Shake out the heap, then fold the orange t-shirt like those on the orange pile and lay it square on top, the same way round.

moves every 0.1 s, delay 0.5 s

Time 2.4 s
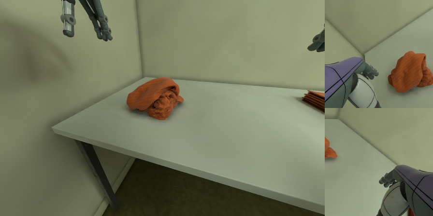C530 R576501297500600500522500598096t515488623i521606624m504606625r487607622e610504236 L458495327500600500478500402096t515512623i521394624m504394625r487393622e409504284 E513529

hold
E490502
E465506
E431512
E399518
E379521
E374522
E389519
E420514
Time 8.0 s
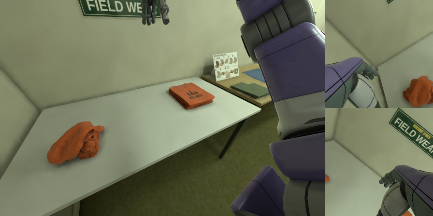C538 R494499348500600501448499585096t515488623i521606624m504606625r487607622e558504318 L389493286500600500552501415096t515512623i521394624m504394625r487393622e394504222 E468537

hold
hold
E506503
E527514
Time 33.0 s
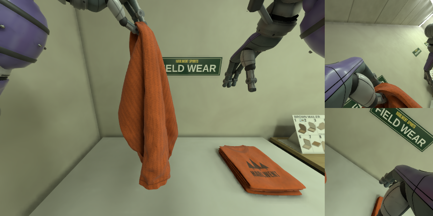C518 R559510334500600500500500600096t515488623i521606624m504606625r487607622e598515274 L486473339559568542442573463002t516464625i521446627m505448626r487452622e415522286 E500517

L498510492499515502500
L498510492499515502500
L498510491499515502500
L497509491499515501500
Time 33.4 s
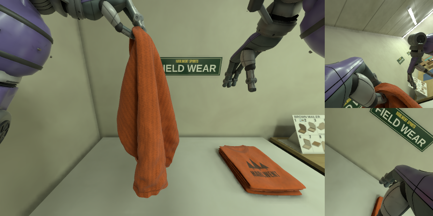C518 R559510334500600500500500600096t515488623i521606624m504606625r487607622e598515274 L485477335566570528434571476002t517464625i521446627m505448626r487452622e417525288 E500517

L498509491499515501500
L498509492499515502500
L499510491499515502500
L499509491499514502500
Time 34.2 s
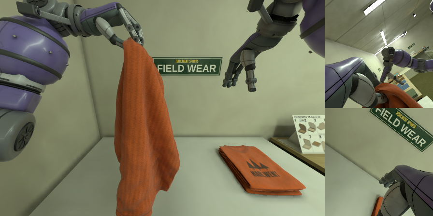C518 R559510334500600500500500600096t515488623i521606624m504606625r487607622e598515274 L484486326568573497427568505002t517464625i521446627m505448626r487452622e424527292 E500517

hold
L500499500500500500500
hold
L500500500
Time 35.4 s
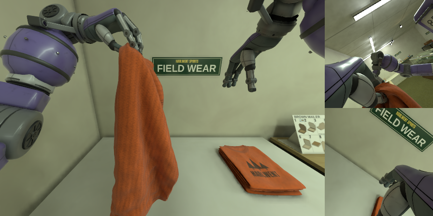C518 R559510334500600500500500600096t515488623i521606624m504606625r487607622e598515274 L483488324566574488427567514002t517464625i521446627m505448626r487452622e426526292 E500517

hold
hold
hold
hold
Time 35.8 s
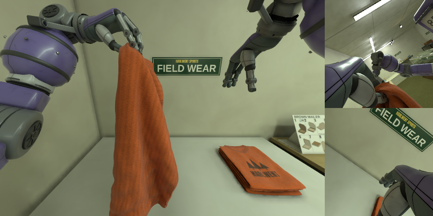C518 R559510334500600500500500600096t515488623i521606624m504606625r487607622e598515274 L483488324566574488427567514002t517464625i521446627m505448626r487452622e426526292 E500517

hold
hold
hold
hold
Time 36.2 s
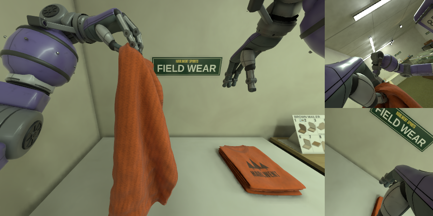C518 R559510334500600500500500600096t515488623i521606624m504606625r487607622e598515274 L483488324566574488427567514002t517464625i521446627m505448626r487452622e426526292 E500517

hold
hold
hold
hold
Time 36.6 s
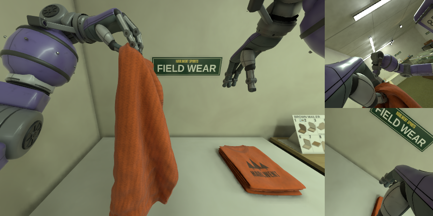C518 R559510334500600500500500600096t515488623i521606624m504606625r487607622e598515274 L483488324566574488427567514002t517464625i521446627m505448626r487452622e426526292 E500517

hold
hold
hold
hold
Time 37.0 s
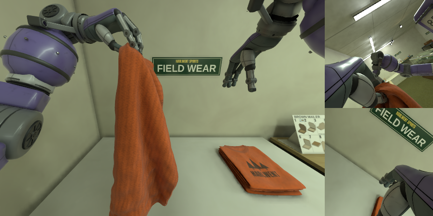C518 R559510334500600500500500600096t515488623i521606624m504606625r487607622e598515274 L483488324566574488427567514002t517464625i521446627m505448626r487452622e426526292 E500517

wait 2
E503510
E509535
E516564
E521583
E520580
E514557
hold
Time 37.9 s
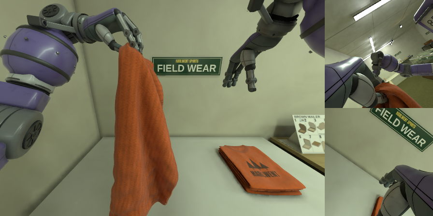C519 R559510334500600500501500600096t515488623i521606624m504606625r487607622e598514274 L484488324566574488427567514002t517464625i521446627m505448626r487452622e426526293 E500518

hold
hold
hold
hold
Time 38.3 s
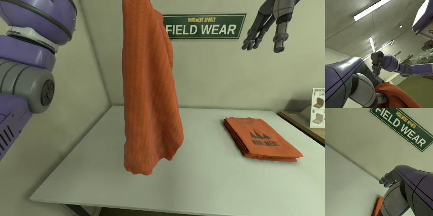C537 R568502330500600500508500600096t515488623i521606624m504606625r487607622e601507267 L491480326565574483428567519002t517464625i521446627m505448626r487452622e432518299 E505536

hold
R500499500 L500499500
R500494498e499495499 L500493498e506496500
R500484497501500500500e498486496 L500484496501500500500e513488499
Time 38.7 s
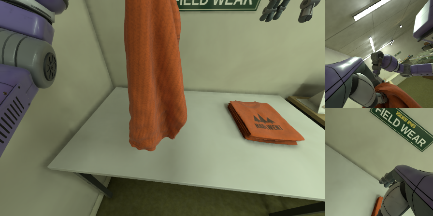C541 R569500329500600500510500600096t515488623i521606624m504606625r487607622e602505266 L493478326564574482429567521002t517464625i521446627m505448626r487452622e433517301 E506540

R500473496502500500500e497477494 L500474495e517477496
R499469496e495472493 L500469495501500500500e517468492
R499471497501500500500e495471491 L499471496501500500500e514466489
R500473499e495471489 L499473498e512465487
R500481500e495476490 L500480501e510468486
R500484501e494478491 L501483502e510466484
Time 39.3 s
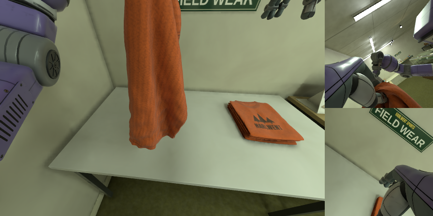C541 R569498330500600501510499600096t515488623i521606624m504606625r487607622e601503266 L493476327565574482429567521002t517464625i521446627m505448626r487452622e438514301 E506540

R500487503499500500500e493478489 L500487504e510463480
R501498506498500500500e493485491 L500497507498500501500e509469481
R501506507498500500500 L501505508e506484490
R501508506 L501507507e503498499
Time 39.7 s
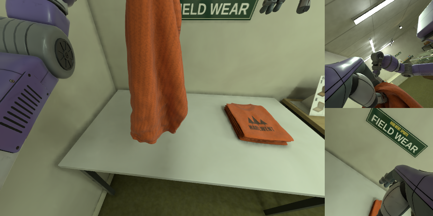C541 R570497335500600503510497599096t515488623i521606624m504606625r487607622e600503269 L493475331565574483429567522002t517464625i521446627m505448626r487452622e442513304 E506540

Le501501501
L500494497501500500500
hold
hold
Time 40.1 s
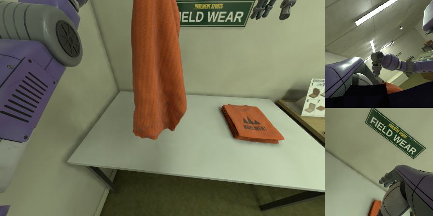C541 R571502345500600500510500600096t515488623i521606624m504606625r487607622e598504274 L494480342565574482429567521002t517464625i521446627m505448626r487452622e448508305 E506540

R499506498501500503500
R498514496501501506500
R498526493502502511500
R498533490503502515500
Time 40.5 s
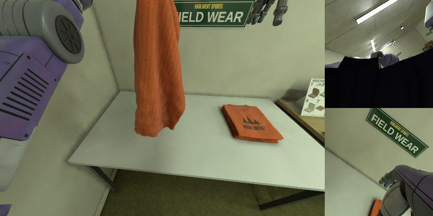C541 R571503346500600500510500600096t515488623i521606624m504606625r487607622e598504274 L495481343564574481429567521002t517464625i521446627m505448626r487452622e448507304 E506540

R497539489503502517500 L500499499
R496540489503502518500
R496541489503502518500
R496539489503501518500
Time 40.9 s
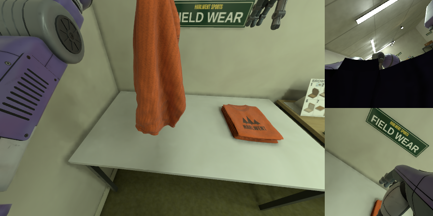C541 R570507345494600501511500599096t515488623i521606624m504606625r487607622e603509272 L495481343564574481429567521002t517464625i521446627m505448626r487452622e448508304 E506540

R496541489503501518500
R496542489503502518500
R496541489503502517500
R496541489504502517500
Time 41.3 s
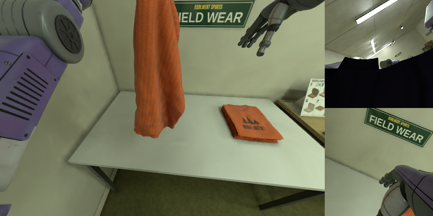C541 R568523341471595506514498599096t515488623i521606624m504606625r487607622e614524262 L494481343564574481429567521002t517464625i521446627m505448626r487452622e448507304 E506540

R496541489504502517500
R495541490503502518500
R495542490503502518500
R495542489503502518500
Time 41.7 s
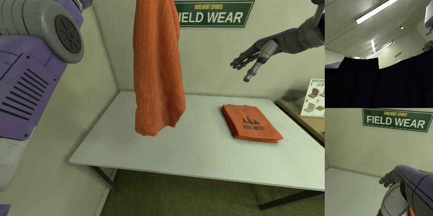C541 R565540336448585511517497598096t515488623i521606624m504606625r487607622e622535247 L494481343564574482429567521002t517464625i521446627m505448626r487452622e448507305 E506540

R495542489504502518500
R495540490504502517500
R496533492503501513500
R498522495502501509500
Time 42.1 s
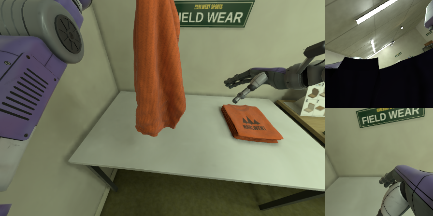C541 R562556332429569517521497598096t515488623i521606624m504606625r487607622e626539233 L494481343564574482429567521002t517464625i521446627m505448626r487452622e448507305 E506540

R498514497501501507500
R498513497501501506500
R497514497501500505500
R497515497501500505500
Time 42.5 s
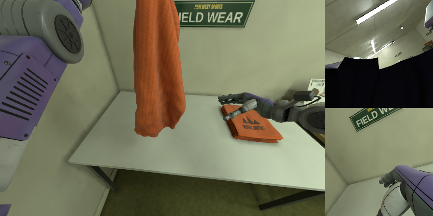C541 R560573328415548522524498597096t515488623i521606624m504606625r487607622e626541227 L494481343564574482429567521002t517464625i521446627m505448626r487452622e448507305 E506540

R496517496501500507500
R497520495502501508500
R499523494502502509500
R499522494502502509500
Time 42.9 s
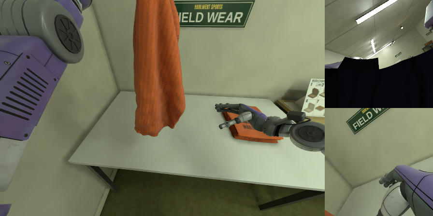C541 R559579327411540524525498597096t515488623i521606624m504606625r487607622e626545226 L494481343564574482429567521002t517464625i521446627m505448626r487452622e448507304 E506540

R498522494501501509500
R497520495501501508500
R498513497501501505500
hold
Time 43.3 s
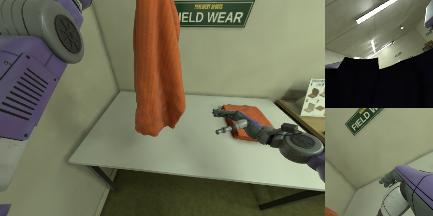C541 R557586325408530525526499597096t515488623i521606624m504606625r487607622e621563220 L494481343564574482429567521002t517464625i521446627m505448626r487452622e448507304 E506540

hold
R500500500
hold
hold
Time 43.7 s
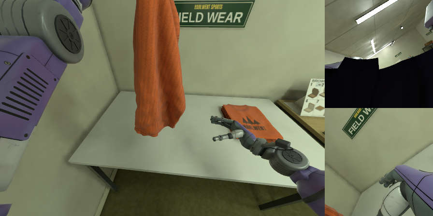C541 R556594323406518527528500596096t515488623i521606624m504606625r487607622e611581214 L494481343564574482429567521002t517464625i521446627m505448626r487452622e448507304 E506540

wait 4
R494500502500499500500t500501500i500499500m500499500r500499500e496506502
R487500504500498499500t500506501i500494501m500493500r500493500e494508506
R478500506500497498500t500511501i500489501m500488500r500488500e493509511
R473499508500496498500t500508501i500487501m500488500r500488500e497505517
R469502509499496498500t500506500i500495500m500495500r500495500e500501522
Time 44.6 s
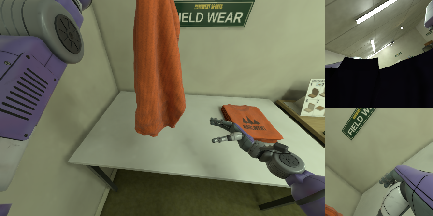C541 R556595323406517528528500596096t515488623i521606624m504606625r487607622e610581214 L494481343564574482429567521002t517464625i521446627m505448626r487452622e448507304 E506540

R470501509499496498500t500505500i500496500m500495500r500496500
R470500509499496498500t500511501i500496500m500497500
R471501508499496498500t500502500i500498500m500498500r500498500
R470501508500496498500t500509500i500496500m500497500r500499500
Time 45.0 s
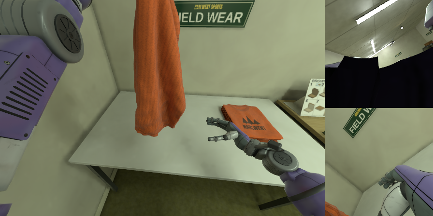C541 R550595325405519525525499597086t515496624i521597625m504597625r488597622e608585219 L495481343564574482429567521002t517464625i521446627m505448626r487452622e448507305 E506540

R470500508500497498500t500498500i500501500m500499500
R469501507
R469500505m500501500
R469501504
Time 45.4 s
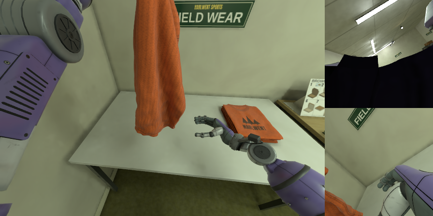C541 R537596328404522518519500598071t515505625i521590626m504591625r488592622e608584229 L495481343564574482429567521002t517464625i521446627m505448626r487452622e448507305 E506540

R470501504
R475501504
R483500503
R491501501
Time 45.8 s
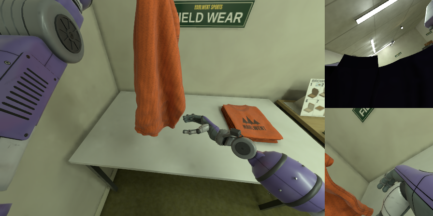C541 R524596331404524515515500599071t515504625i521590626m504590625r488592622e604588236 L495481343564574482429567521002t517464625i521446627m505448626r487452622e448507304 E506540

hold
R500500500
hold
hold
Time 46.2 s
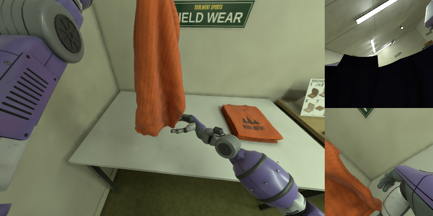C541 R513596333404524515515500599072t515504625i521590626m504591625r488592622e594596239 L495481343564574482429567521002t517464625i521446627m505448626r487452622e448507304 E506540

hold
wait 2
Rt500498500m500499500r500499500
Rt500502500i500496500m500495500r500495500
hold
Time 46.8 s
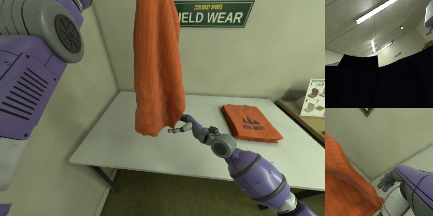C541 R511596333404524515516500599072t515503625i521590626m504591625r488591622e593596239 L495481343564574482429567521002t517464625i521446627m505448626r487452622e448507305 E506540

Ri500496500m500495500r500495500
Rt500502500i500496500m500495500r500495500
Rt500502500i500496500m500495500r500495500
Ri500495500m500495500r500495500
Rt500502500i500496500m500495500r500495500
Rt500503500i500495500m500495500r500495500
Ri500495500m500495500r500495500
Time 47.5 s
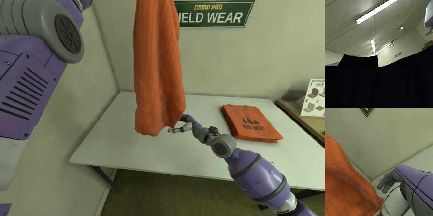C541 R511596333404524515516500599065t515505625i521586626m504584625r488585622e593596239 L495481343564574482429567521002t517464625i521446627m505448626r487452622e448507305 E506540

Rt500503500i500495500m500495500r500495500
Rt500503500i500495500m500495500r500495500
Rt500504500i500494500m500495500r500495500
Rt500504500i500494500m500495500r500495500
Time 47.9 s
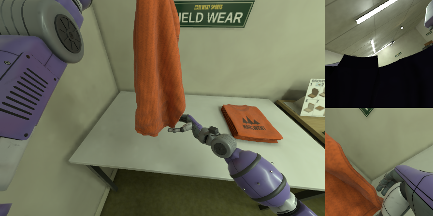C541 R511597333404524515516500599056t515508625i521580626m504578625r488579622e593596239 L495481343564574482429567521002t517464625i521446627m505448626r487452622e448507305 E506540

Rt500504500i500494500m500495500r500495500
Rt500505500i500494500m500495500r500495500
Rt500506500i500494500m500495500r500495500
Rt500507500i500494500m500495500r500495500
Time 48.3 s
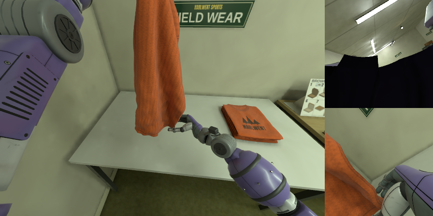C541 R511597333404524515516500599046t515511625i521573626m504572625r488573622e593596239 L495481343564574482429567521002t517464625i521446627m505448626r487452622e448507305 E506540

Rt500507500i500494500m500495500r500495500
Rt500507500i500494500m500495500r500495500
Rt500507500i500494500m500495500r500495500
Rt500507500i500494500m500495500r500495500
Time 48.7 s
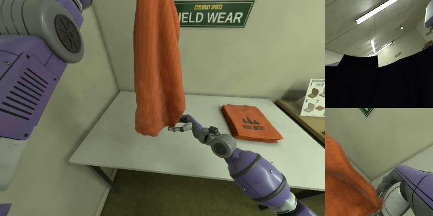C541 R511597333404524515516500599034t515517625i521566626m504566625r488566622e593596239 L495481343564574482429567521002t517464625i521446627m505448626r487452622e448507305 E506540

Rt500507500i500494500m500495500r500495500
Rt500507500i500493500m500495500r500495500
Rt500507499i500493499m500495500r500495500
Rt500507499i500493498m500494499r500495500
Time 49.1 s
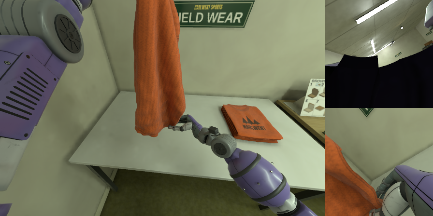C541 R511597333404524515516500599019t515525625i521559626m504559626r488560622e593596239 L495481343564574482429567521002t517464625i521446627m505448626r487452622e448507305 E506540

Rt500507500m500494500r500495500
Rm500495500r500494500
Rt500507499
Rt501514496i499493498m500495498
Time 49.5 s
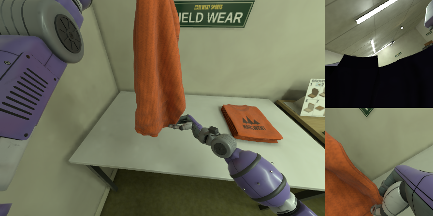C541 R511597333404524515516500599004t515534625i521551626m504553626r488554622e593596239 L495481343564574482429567521002t517464625i521446627m505448626r487452622e448507305 E506540

Rt503529487i498484493m501491494
Rt505541478i497476488m501487492
Rt506542476i497475487m501487492
hold
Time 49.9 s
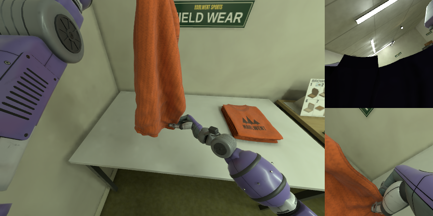C541 R511597333404524515516500599000t515536626i521550625m504549627r488548622e593596239 L495481343564574482429567521002t517464625i521446627m505448626r487452622e448507305 E506540

hold
hold
Rt506541477
hold
hold
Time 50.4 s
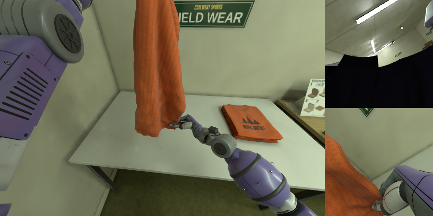C541 R511597333404524515516500599000t515539625i521549625m505548626r488547622e593596239 L495481343564574482429567521002t517464625i521446627m505448626r487452622e448507305 E506540

hold
hold
hold
hold
hold
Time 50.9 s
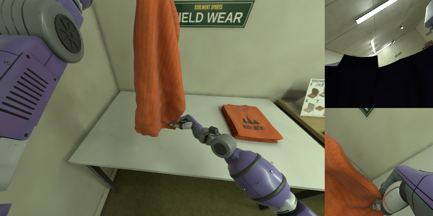C541 R511597333404524515516500599000t515539625i521550625m504548626r488547622e593596239 L495481343564574482429567521002t517464625i521446627m505448626r487452622e448507305 E506540

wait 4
R506493501500500498500 L497500501500498500500
R514484502501501495500 L494500502500495499500
R523473503502503493500 L491500504500492499500e486519505
R528467503503504491500 L489500505499490498500e483520504
R532463503503504490500 L487500505499489498500
R532462504503503490500 L487498504500489498500
R532464504502503490500 L487501506500489499500
R531464504502503491500 L488500506500489498500
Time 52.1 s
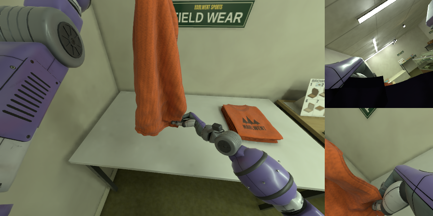C541 R516591334406529517517498598000t515539625i521550625m504548626r488547622e596594239 L493481344566574486428567516002t517464625i521446627m505448626r487452622e445512306 E506540

R531463504503504491500m501486493 L487500506500489498500
R532463504503504490500 L487500506500489498500
R530462504503504490500 L487499505500489499500
R527461504502503490500m501487492 L487499505500489499500
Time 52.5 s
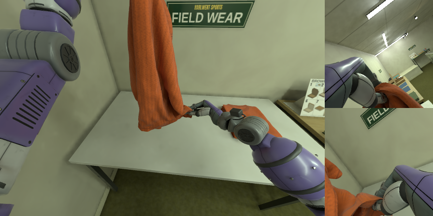C541 R530576336412542523522491597000t515539625i521550625m504548626r488547622e605585241 L487481347569572496428569504002t517464625i521446627m505448626r487452622e439519307 E506540

R525460505502503490500 L487500506500489498500
R524460506503504490500e507478512 L487500507500489498500
R522459507506503490500i496475486 L487501507500489499500
R520459507507502490500 L487500507500490499500
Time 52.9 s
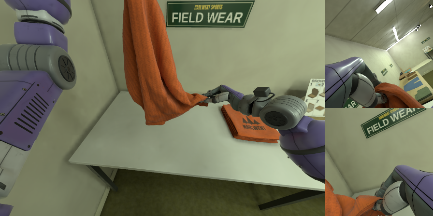C541 R543561338420552530525484595000t515539625i521550625m504548626r488547622e613573243 L482481350570571508430571493002t517464625i521446627m505448626r487452622e434524307 E506540

R518456507508502490500 L487499506500491498500
R515456507509502490500 L487500507501491498500
R512456508509502490500 L486500507501491499500
R512455509509502490500 L486500508500491499500
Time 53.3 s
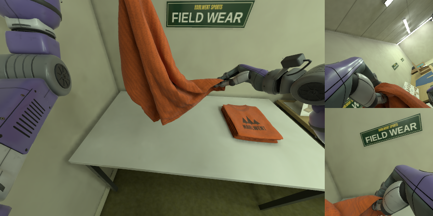C541 R553547340429561535527478594000t515539625i521550625m505548626r488547622e616565246 L477481352570569518433572483002t516464625i521446627m505448626r487452622e430527306 E506540

R512453509509502490500 L486500508501491499500
R511455508508502490500 L487500508501491499500
R510454508508502490500 L487500507501491498500
R510454509509502490500 L486500507500490498500
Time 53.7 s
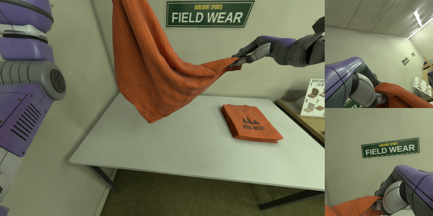C541 R561526344441566546525461589000t515539625i522549625m505548626r488547622e617554254 L471481356568568529438574474002t516464625i521446627m505448626r487452622e426531305 E506540

R511454509509502490500 L486501508500490499500
R511456508508502490500 L487499507501491499500
R509463507507502492500i496475487 L490499506501493499500
R506474505505501494500 L493500504501495499500
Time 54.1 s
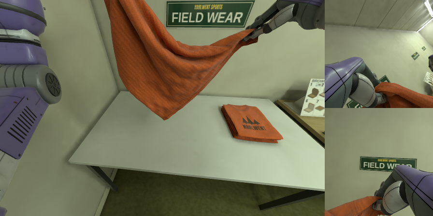C541 R566507347452568555520447583000t515539625i522549625m505548626r488547622e614545262 L465481360565566538443575467002t516464625i521446627m505448626r487452622e422533303 E506540

R503487503503501497500 L496501502
R501495501 L498500501500499500500
L500499500
R500500499501500500500
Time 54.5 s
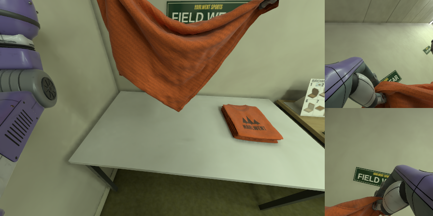C541 R570491351462568563514437576000t515540625i522549625m505548626r488547622e612537267 L460481363561565546448576461002t516464625i521446627m505448626r487452622e420534302 E506540

Rt506541477
hold
hold
E496488
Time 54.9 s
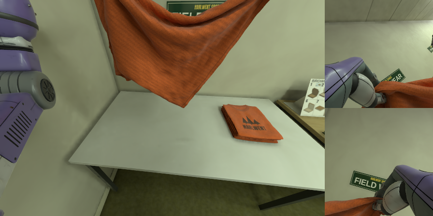C541 R571486352465567566513434574000t515539625i521549625m505548626r488547622e610533269 L459481364559564548450577460002t516464625i521446627m505448626r487452622e419535302 E506540

E489465
E481441
E477431
E481444
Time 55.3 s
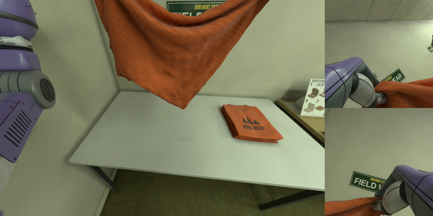C541 R571486352465566566513433574000t515539625i521549625m505548626r488547622e610533269 L459481364559564548450577460002t516464625i521446627m505448626r487452622e419535302 E506540

hold
hold
hold
hold
